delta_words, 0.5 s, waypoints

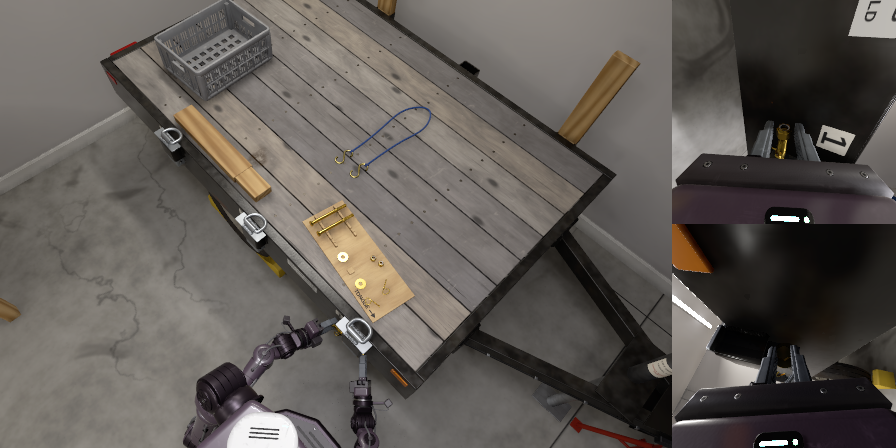R 158 1613 356, 1 -21 98, 21 96 21, 18. L 49 1609 475, 78 40 49, 30 -92 27, 29. Base. Camera 2246, 3 88 48, 100 -4 0

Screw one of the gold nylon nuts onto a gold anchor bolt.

R away 1 tipaway 5 tipright 6 close 18 L left 1 away 1 tipnear 8 tipleft 8 B500500500
